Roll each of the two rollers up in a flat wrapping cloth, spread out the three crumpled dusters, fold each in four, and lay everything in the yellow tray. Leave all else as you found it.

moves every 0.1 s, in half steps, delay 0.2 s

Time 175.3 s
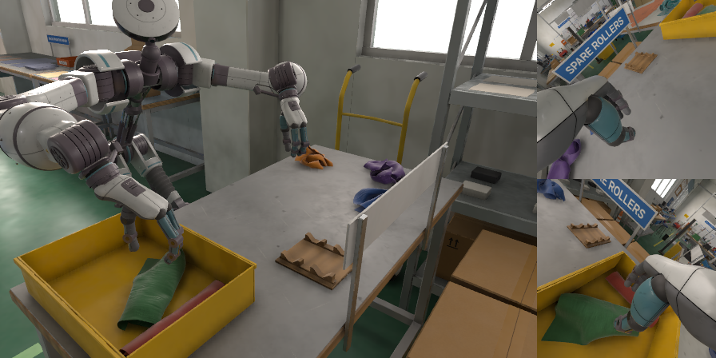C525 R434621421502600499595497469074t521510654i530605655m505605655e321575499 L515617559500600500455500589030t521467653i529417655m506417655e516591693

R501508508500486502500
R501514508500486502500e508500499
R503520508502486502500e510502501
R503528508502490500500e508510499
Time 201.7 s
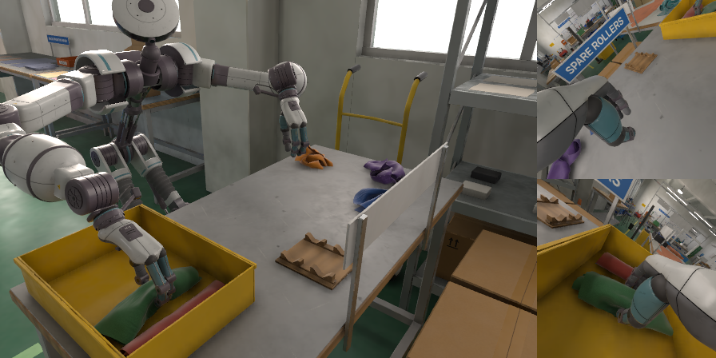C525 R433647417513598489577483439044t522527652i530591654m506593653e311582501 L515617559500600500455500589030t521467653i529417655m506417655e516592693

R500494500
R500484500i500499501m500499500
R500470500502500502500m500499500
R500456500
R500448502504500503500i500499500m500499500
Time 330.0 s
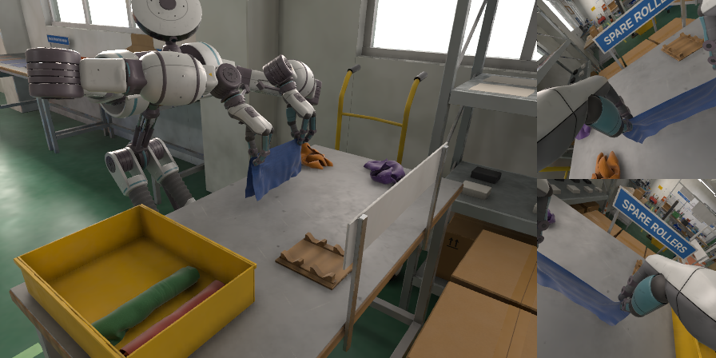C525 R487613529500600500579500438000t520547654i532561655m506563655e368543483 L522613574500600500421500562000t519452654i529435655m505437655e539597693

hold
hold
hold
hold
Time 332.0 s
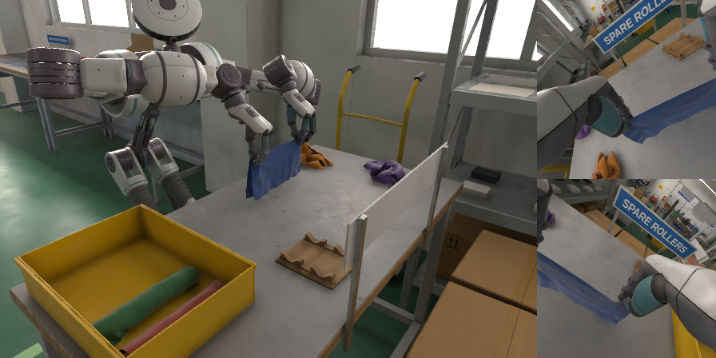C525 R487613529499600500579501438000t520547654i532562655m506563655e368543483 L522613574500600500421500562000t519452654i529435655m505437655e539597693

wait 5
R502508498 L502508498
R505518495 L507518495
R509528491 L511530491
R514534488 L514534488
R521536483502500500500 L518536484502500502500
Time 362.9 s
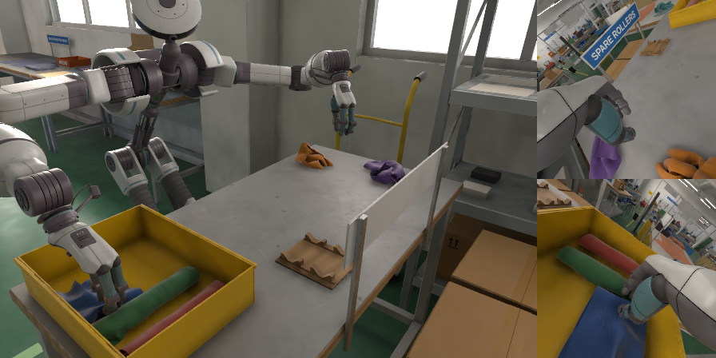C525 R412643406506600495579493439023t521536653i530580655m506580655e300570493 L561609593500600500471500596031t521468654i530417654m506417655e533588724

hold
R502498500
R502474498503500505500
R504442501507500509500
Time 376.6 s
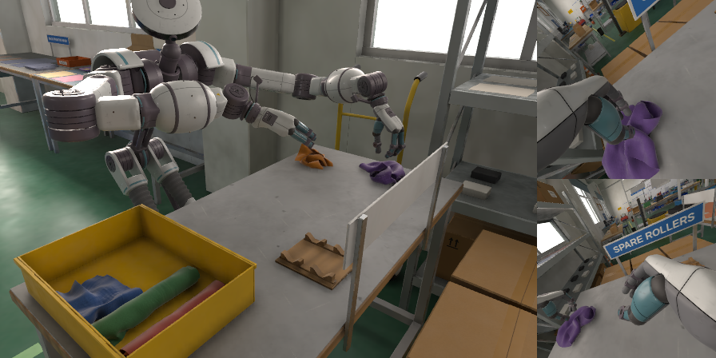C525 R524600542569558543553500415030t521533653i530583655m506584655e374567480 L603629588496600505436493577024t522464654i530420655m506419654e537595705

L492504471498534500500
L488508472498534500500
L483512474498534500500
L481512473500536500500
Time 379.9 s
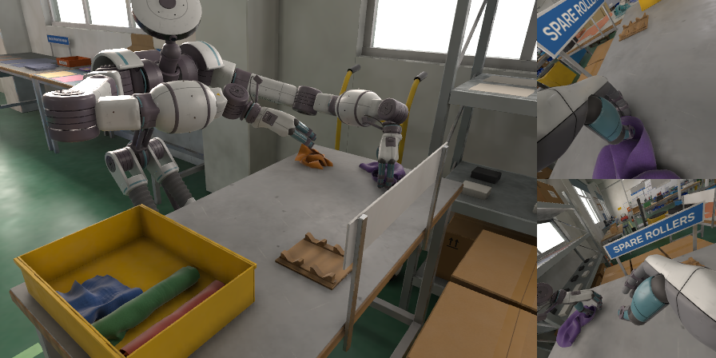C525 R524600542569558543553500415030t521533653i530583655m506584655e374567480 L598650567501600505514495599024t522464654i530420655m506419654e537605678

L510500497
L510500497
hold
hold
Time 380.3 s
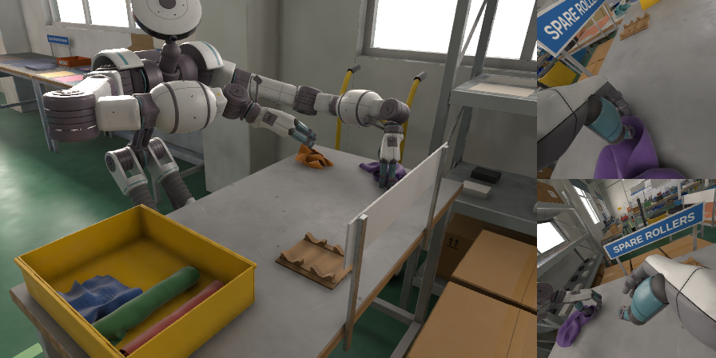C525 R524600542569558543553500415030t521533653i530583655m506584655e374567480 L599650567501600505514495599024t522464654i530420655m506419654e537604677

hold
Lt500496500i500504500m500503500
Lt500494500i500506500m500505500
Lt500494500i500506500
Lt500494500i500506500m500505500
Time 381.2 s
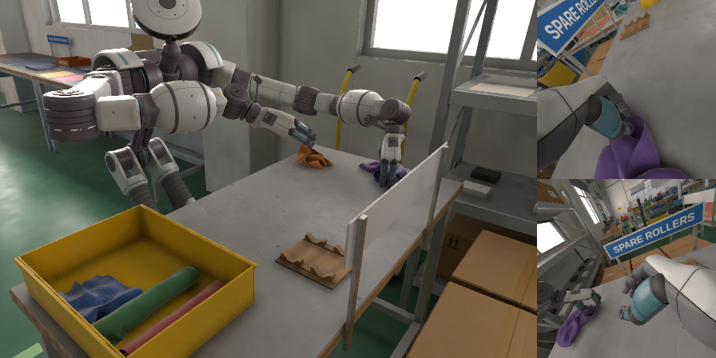C525 R524600542569558543553500415030t521533653i530583655m506584655e374567480 L600650567501600505514495599007t522455653i530429655m506427654e537604676

Lt500497500i500505500m500505500
Lt500495500i500506499m500505500
Lt500494500m500505500
Lt500498499i500504499m500506500
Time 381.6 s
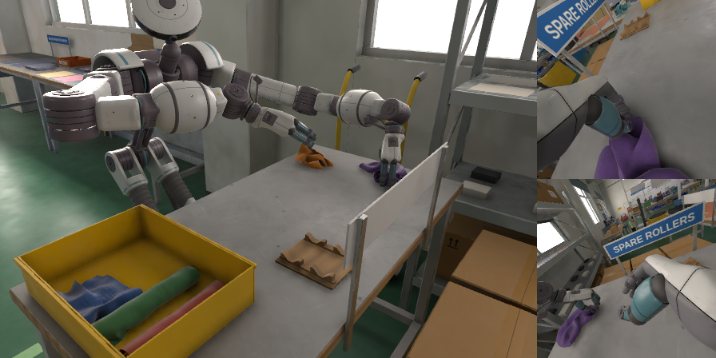C525 R524600542569558543553500415030t521533653i530583655m506584655e374567480 L600650567501600505514495599000t521452654i530434655m506433655e537604676

Lt501486495i499511496m500505497
Lt503474490i499518493m501508495
Lt504465486i498523490m501509494
hold
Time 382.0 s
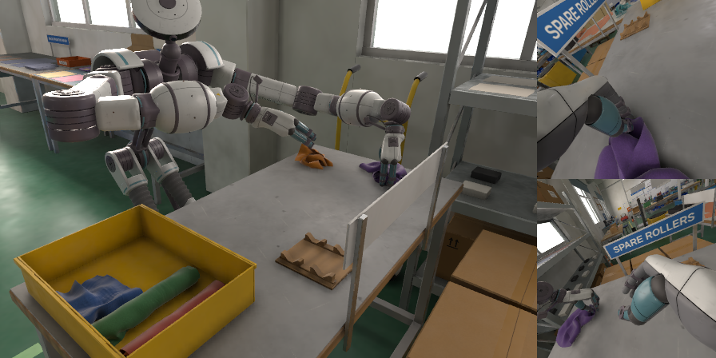C525 R524600542569558543553500415030t521533653i530583655m506584655e374567480 L600650567501600505514495599000t521453654i530436655m505437655e537604676

L502500502
hold
hold
hold
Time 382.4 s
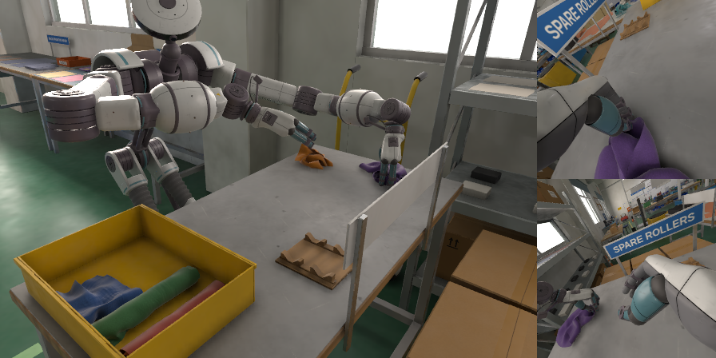C525 R524600542569558543553500415030t521533653i530583655m506584655e374567480 L600650567501600505514495599000t520451654i532437655m505437654e537604676

hold
L500500502
hold
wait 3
L500500502
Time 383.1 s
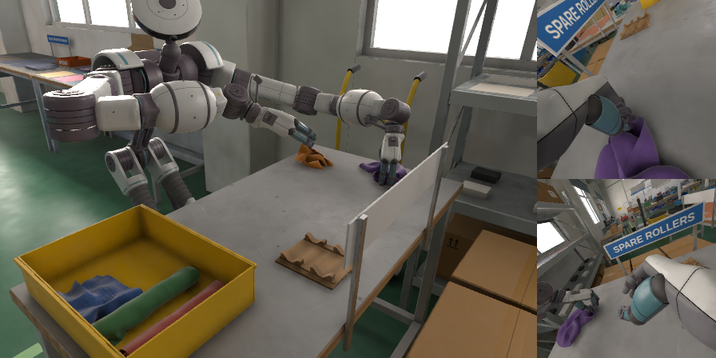C525 R524600542569558543553500415030t521533653i530583655m506584655e374567480 L600650568501600505514495599000t520451654i532437655m505437654e537604676

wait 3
L498492500
L496484499e506486503
L494474499
L492470499
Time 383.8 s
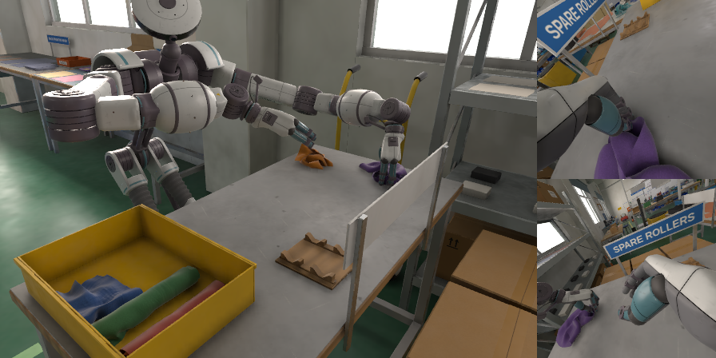C525 R524600542569558543553500415030t521533653i530583655m506584655e374567480 L600649568501600505514495599000t520451654i532437655m505437654e538604677

L490464499
L492462499
L492464499
L492472501502500502500
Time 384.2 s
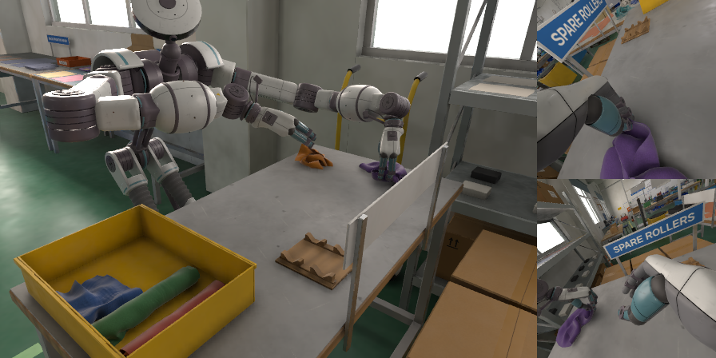C525 R524600542569558543553500415030t521533653i530583655m506584655e374567480 L599643568501600505514495599000t520451654i532437655m505437654e538601678

L494478499
L496484499
hold
L500498500
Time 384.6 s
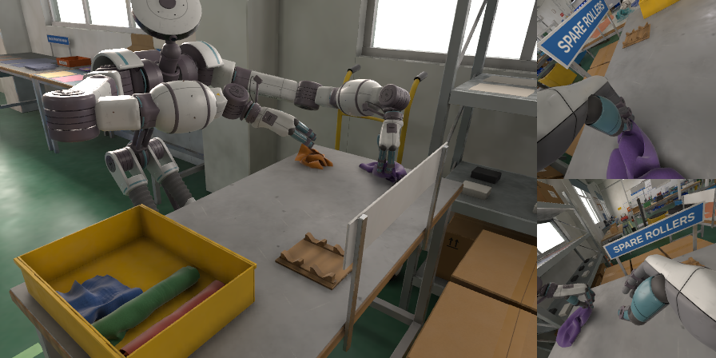C525 R524600542569558543553500415030t521533653i530583655m506584655e374567480 L597637568501600506514494599000t520451654i532437655m505437654e539599678

hold
hold
L498488502498498500500
L497472506498496500500
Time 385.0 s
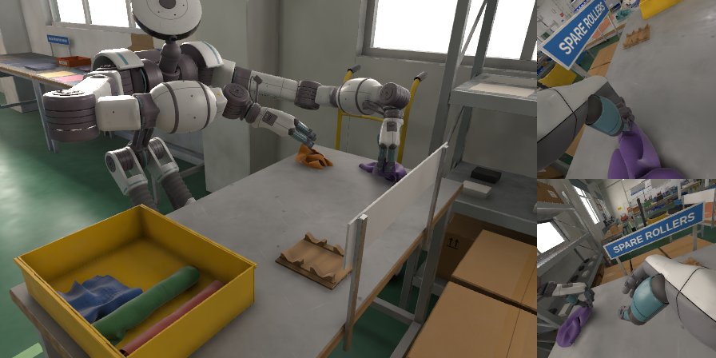C525 R524600542569558543553500415030t521533653i530583655m506584655e374567480 L597636568501600506514494599000t520451654i532437655m505437654e539598678

L497456510498494500500
L494446511498492500500
L494440513498490500500e504474527
L494436513496488501500
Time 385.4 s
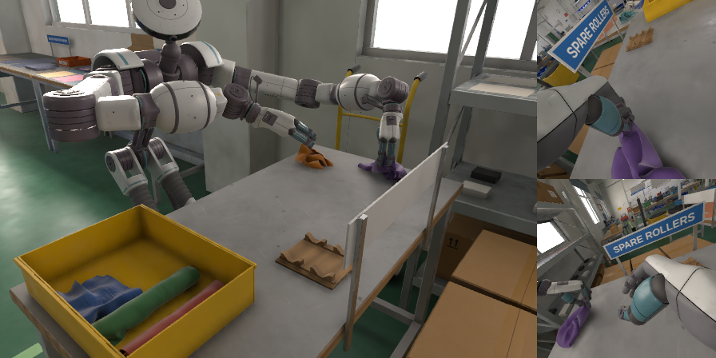C525 R524600542569558543553500415030t521533653i530583655m506584655e374567480 L596629569501600504511496599000t520451654i532437655m505437654e539597680

L492432513496488501500
L492432513498488502500
L491432509498488500500
L491432505498488500500
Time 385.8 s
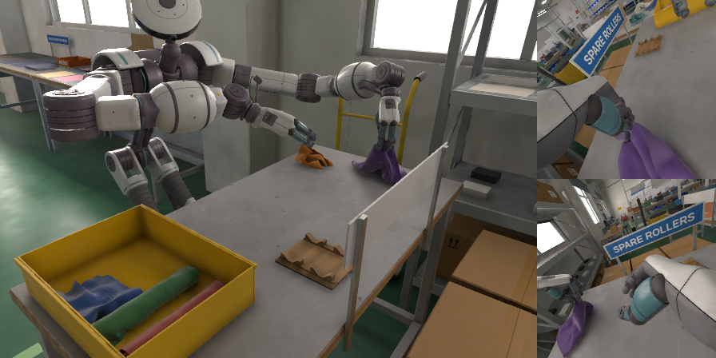C525 R524600542569558543553500415030t521533653i530583655m506584655e374567480 L595616571500600502503498600000t520451654i532437655m505437654e540592686

L490430503498486500500e505468511
L488430500498486502500
L486432498500484500500
L485434494500484500500
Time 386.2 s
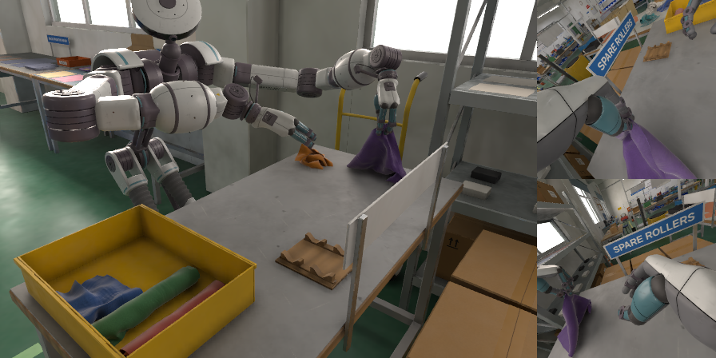C525 R524600542569558543553500415030t521533653i530583655m506584655e374567480 L593602572500600500493500600000t520450654i532437655m505437654e541587688

L483432490500482500500
L483432490500482500500
L483432490500482500500e503460490
L481434489500482500500
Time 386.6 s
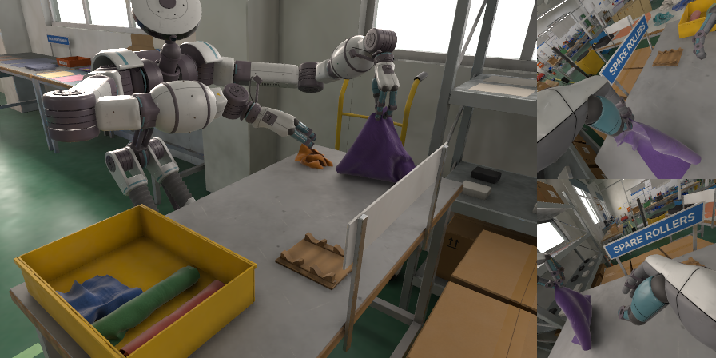C525 R524600542569558543553500415030t521533653i530583655m506584655e374567480 L589587571500600500481500598000t520450654i532437655m505437654e542581688

L479434489500482500500
L478436485500482500500
L474438480500480498500
L471442478500480498500
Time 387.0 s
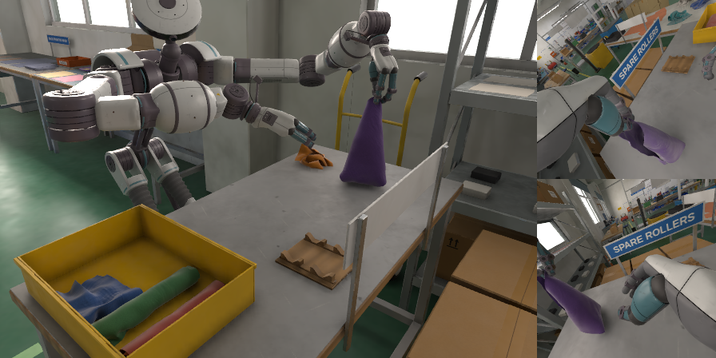C525 R524600542569558543553500415030t521533653i530583655m506584655e374567480 L585573568500600500468500595000t520450654i532437655m505437654e542573686

L465446473500480500500
L464450471500480500500
L462452467500482500500e496464469
L462454467500482500500e496462469
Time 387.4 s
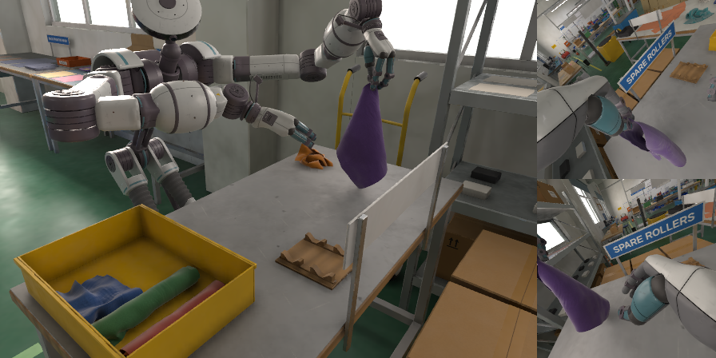C525 R524600542569558543553500415030t521533653i530583655m506584655e374567480 L579562563500600500455500589000t520450654i532437655m505437654e542567681

Re500500500 L464458471500482500500
L469470476502484500500e496474473
L478466481498490498500e497478477
L486492488500494500500e498496482
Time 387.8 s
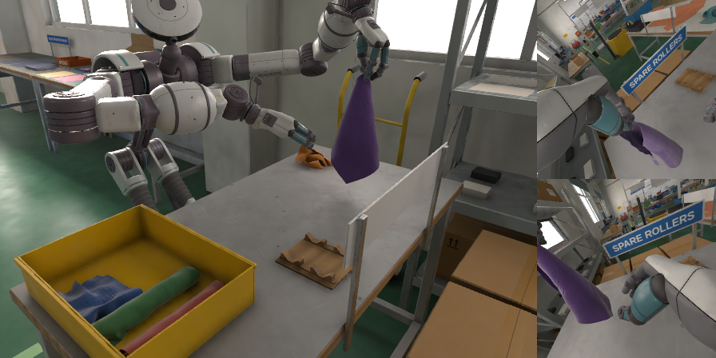C525 R524600542569558543553500415030t521533653i530583655m506584655e374568480 L572553557500600500444500583000t520450654i532437655m505437654e541560675

L495490495e499492492
L500500500e500498498
Le498502498
L500500500
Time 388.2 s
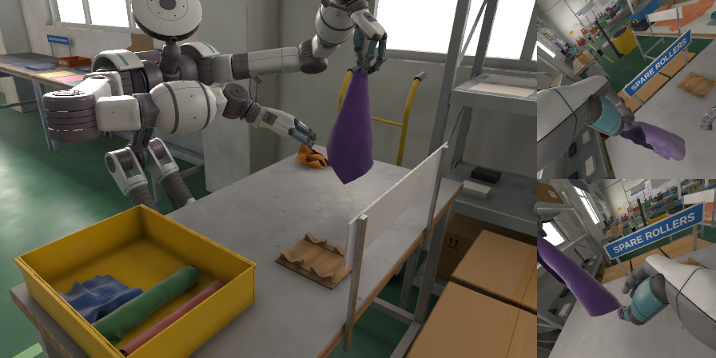C525 R524600542569558543553500415030t521533653i530583655m506584655e374567480 L569549555500600500440500580000t520450654i532437655m505437654e541556671

hold
hold
hold
hold
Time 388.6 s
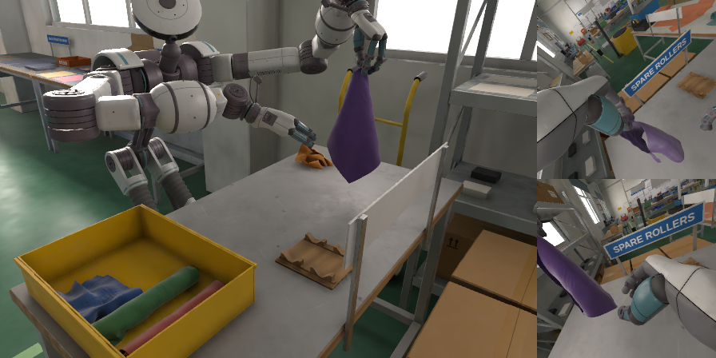C525 R524600542569558543553500415030t521533653i530583655m506584655e374567480 L569550555500600500441500580000t520450654i532437655m505437654e541557671

hold
hold
hold
hold
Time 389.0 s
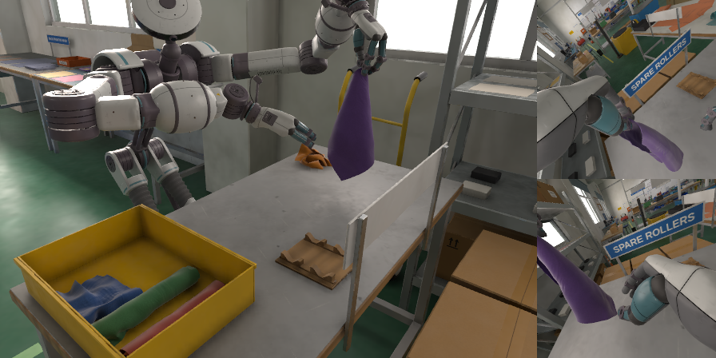C525 R524600542569558543553500415030t521533653i530583655m506584655e374567480 L569550555500600500441500580000t520450654i532437655m505437654e541557671

hold
hold
hold
hold
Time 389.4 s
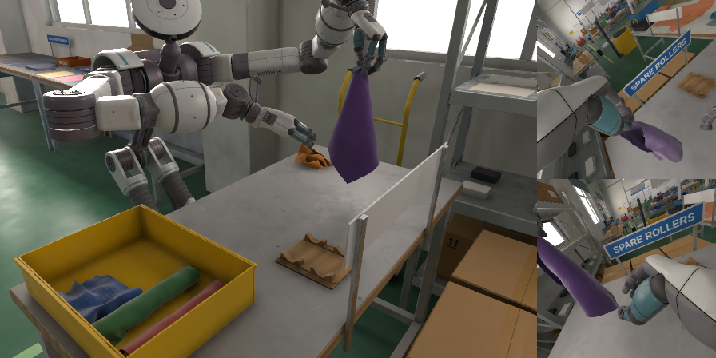C525 R524600542569558543553500415030t521533653i530583655m506584655e374567480 L569550554500600500441500580000t520450654i532437655m505437654e541557671

hold
hold
hold
hold
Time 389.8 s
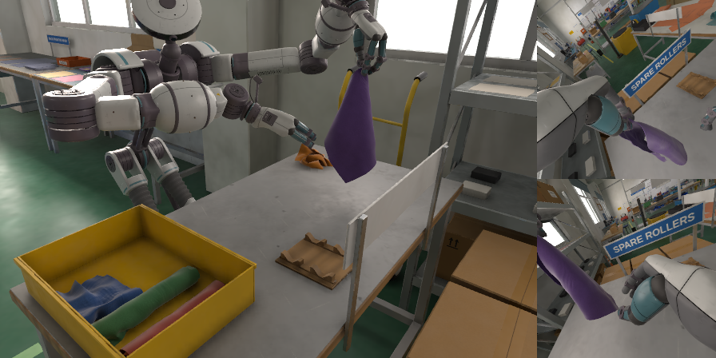C525 R524600542569558543553500415030t521533653i530583655m506584655e374567480 L569550555500600500441500580000t520450654i532437655m505437654e541557671

hold
hold
hold
hold
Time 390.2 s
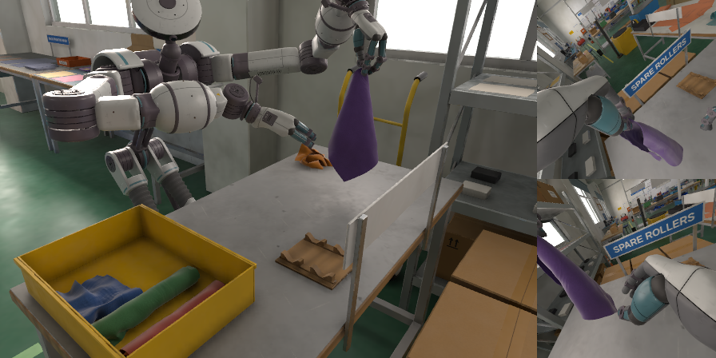C525 R524600542569558543553500415030t521533653i530583655m506584655e374567480 L569550555500600500441500580000t520450654i532437655m505437654e541557671

hold
hold
hold
hold
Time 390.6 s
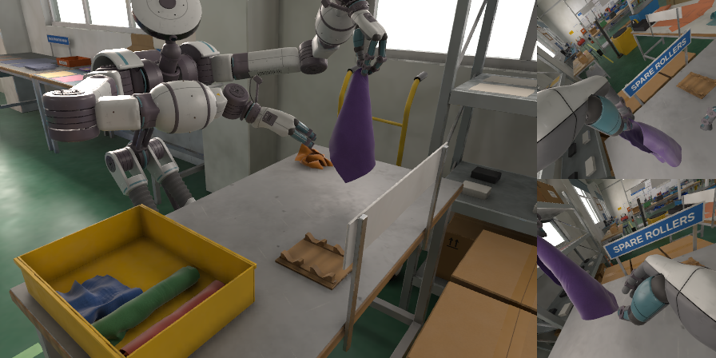C525 R524600542569558543553500415030t521533653i530583655m506584655e374567480 L569550555500600500441500580000t520450654i532437655m505437654e541557671

hold
hold
hold
hold
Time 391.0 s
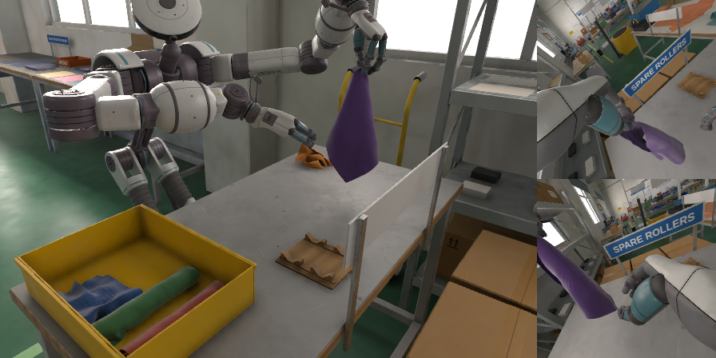C525 R524600542569558543553500415030t521533653i530583655m506584655e374567480 L569550555500600500441500580000t520450654i532437655m505437654e541557671

hold
hold
hold
hold
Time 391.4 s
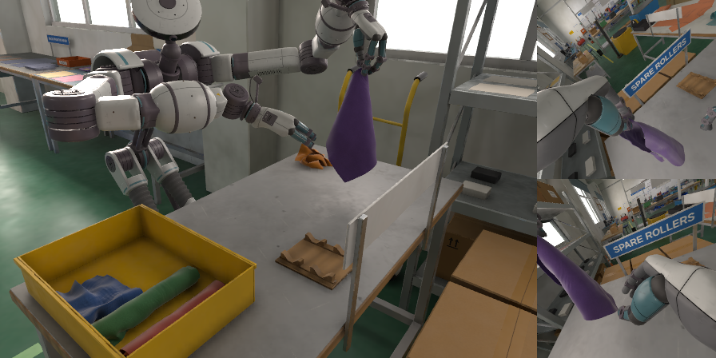C525 R524600542569558543553500415030t521533653i530583655m506584655e374567480 L569550555500600500441500580000t520450654i532437655m505437654e541557671

hold
hold
hold
hold
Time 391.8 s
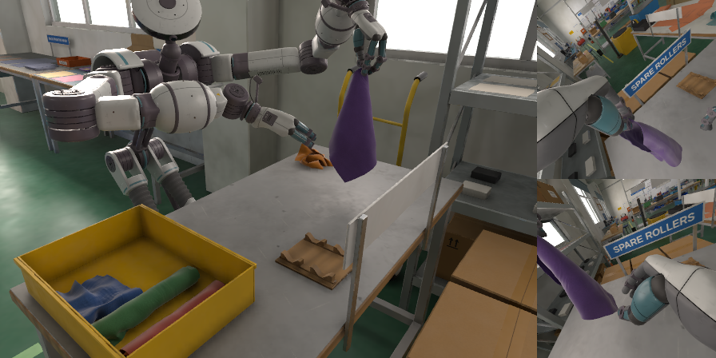C525 R524600542569558543553500415030t521533653i530583655m506584655e374567480 L569550555500600500441500580000t520450654i532437655m505437654e541557671

hold
hold
hold
hold
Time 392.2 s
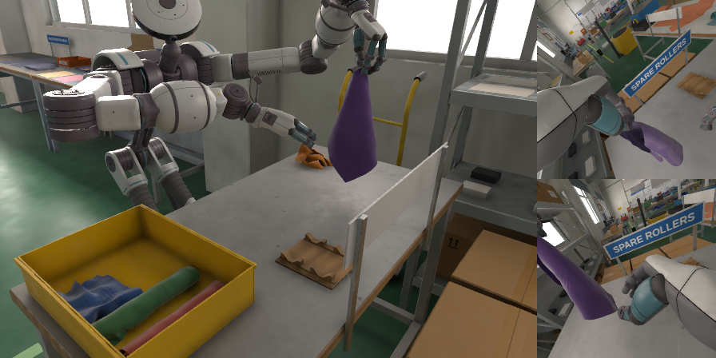C525 R524600542569558543553500415030t521533653i530583655m506584655e374567480 L569550555500600500441500580000t520450654i532437655m505437654e541557671

hold
hold
hold
hold
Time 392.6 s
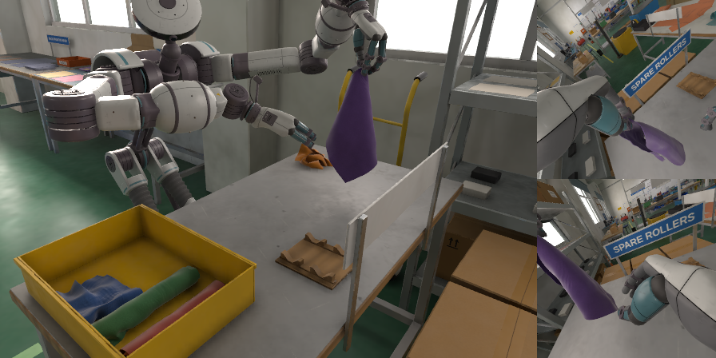C525 R524600542569558543553500415030t521533653i530583655m506584655e374567480 L569550555500600500441500580000t520450654i532437655m505437654e541557671

hold
hold
hold
hold
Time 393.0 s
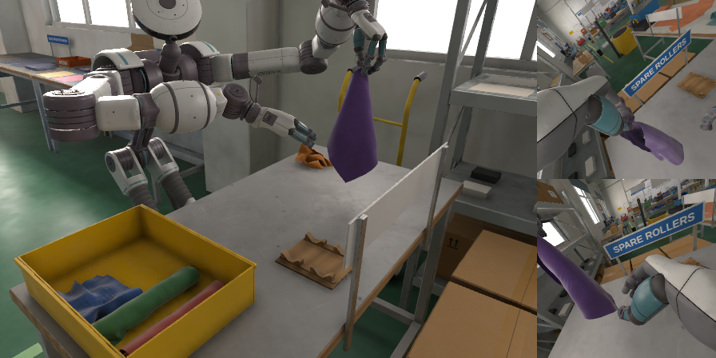C525 R524600542569558543553500415030t521533653i530583655m506584655e374567480 L569550555500600500441500580000t520450654i532437655m505437654e541557671

hold
hold
hold
hold
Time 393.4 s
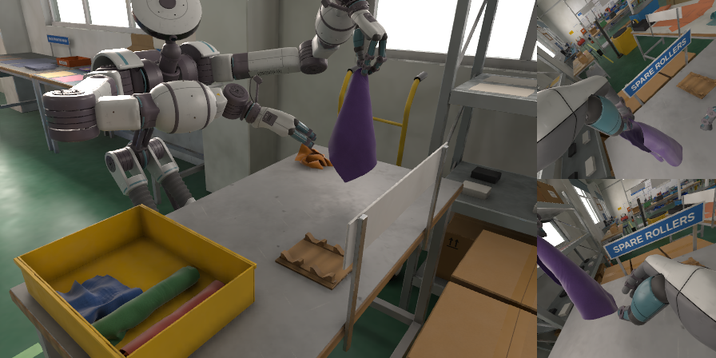C525 R524600542569558543553500415030t521533653i530583655m506584655e374567480 L569550555500600500441500580000t520450654i532437655m505437654e541557671

hold
L500500500500498500500
L500500500500494500500
L502500500500488500500
L502500502500482500500
L504498503500478500500
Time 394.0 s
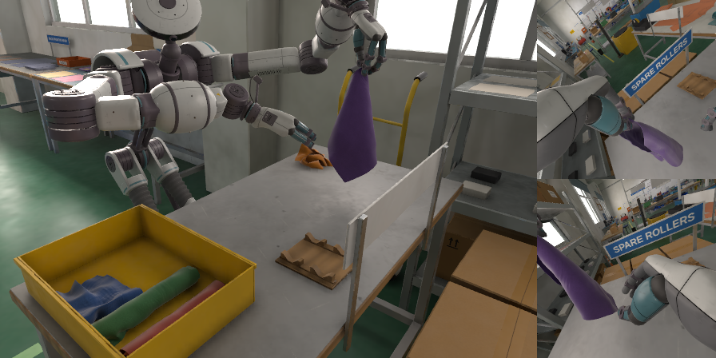C525 R524600542569558543553500415030t521533653i530583655m506584655e374567480 L569550555500600500439500579000t520450654i532437655m505437654e541557671

L504498503500476500500
L504498503502474498500
L504500503502472498500
L504500501500470500500
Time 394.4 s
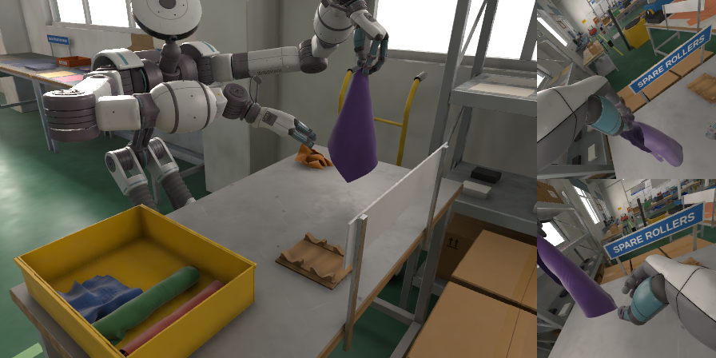C525 R524600542569558543553500415030t521533653i530583655m506584655e374567480 L570549555500600499428500570000t520450654i532437655m505437654e540556670

L504502503500470500500
L504500503500472500500
L504500503500472498500e496482487
Re500502500 L504500503502472498500
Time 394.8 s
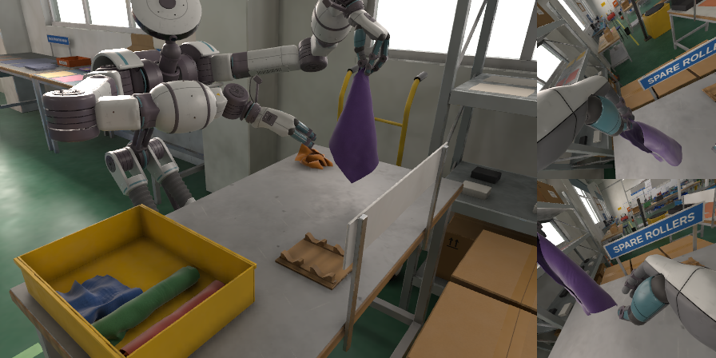C525 R524600542569558543553500415030t521533653i530583655m506584655e374567480 L571550556500600500415500553000t520450654i532437655m505437654e540554668

L504500503502472500500
L504494503500472500500
L504504503500472500500
L504500501500472498500e494480485
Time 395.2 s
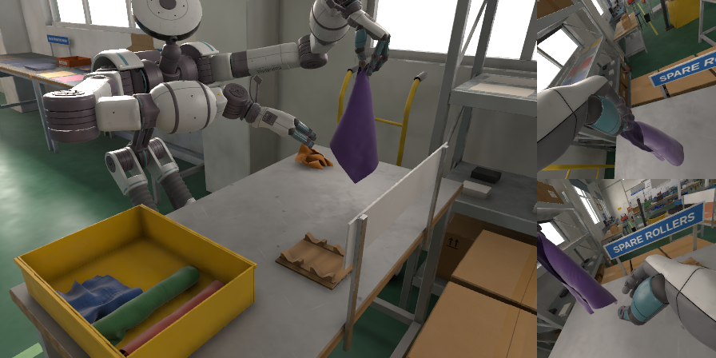C525 R524600542569558543553500415030t521533653i530583655m506584655e374567480 L571550556500600500407500537000t520450654i532437655m505437654e539550666

L504500503500472498500e493470493
L504500503500472500500e490460497
L504498503500472500500e489458494
L504498503502472500500e487456492
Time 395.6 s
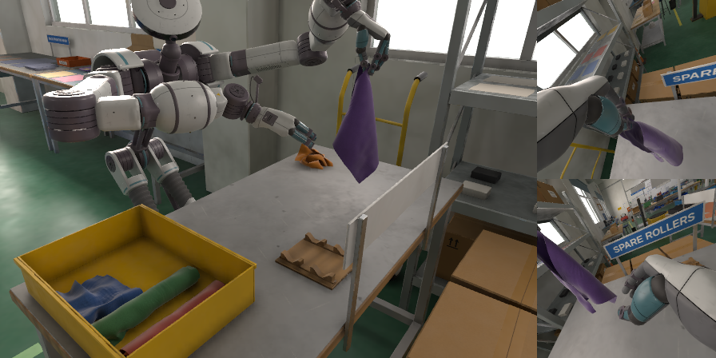C525 R524600542569558543553500415030t521533653i530583655m506584655e374567480 L572550557500600500401500515000t520450654i532437655m505437654e538547664

L504500503502472500500e487460492
L504500503500472500500e486456488
L506500503500472498500e485462492
L504498503500472498500e484460488
